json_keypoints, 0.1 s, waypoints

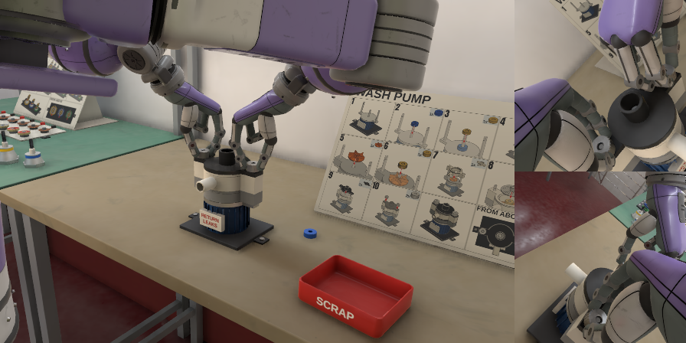R 468 -61 156, 0 0 -100, -19 98 0, 16, tips 18 31 124, 24 60 125, 6 63 125, -10 43 56. L 467 62 155, -1 -1 -100, -94 35 0, 17, tips 16 -32 124, 24 -63 125, 6 -65 125, -10 -42 56. Base. Camera -167 -525 416, 77 55 -33, 59 -81 3
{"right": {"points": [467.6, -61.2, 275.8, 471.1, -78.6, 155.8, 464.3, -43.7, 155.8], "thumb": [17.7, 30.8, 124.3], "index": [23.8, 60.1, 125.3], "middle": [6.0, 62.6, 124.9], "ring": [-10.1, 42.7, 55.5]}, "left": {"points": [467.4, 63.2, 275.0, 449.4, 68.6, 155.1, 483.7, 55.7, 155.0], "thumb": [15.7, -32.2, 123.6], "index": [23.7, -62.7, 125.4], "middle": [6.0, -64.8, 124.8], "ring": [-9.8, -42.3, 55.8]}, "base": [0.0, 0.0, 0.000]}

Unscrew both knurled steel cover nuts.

{"right": {"points": [469.7, -58.7, 275.8, 476.8, -65.5, 155.7, 461.3, -51.6, 155.8], "thumb": [16.5, 55.8, 114.2], "index": [21.4, 47.5, 120.9], "middle": [5.6, 53.4, 120.4], "ring": [-10.1, 42.6, 55.7]}, "left": {"points": [468.8, 65.3, 274.3, 458.1, 62.8, 154.3, 479.3, 67.2, 154.3], "thumb": [17.7, -53.8, 115.3], "index": [22.0, -50.7, 121.1], "middle": [5.4, -54.2, 120.6], "ring": [-9.8, -42.3, 55.7]}, "base": [0.5, -0.3, 0.000]}
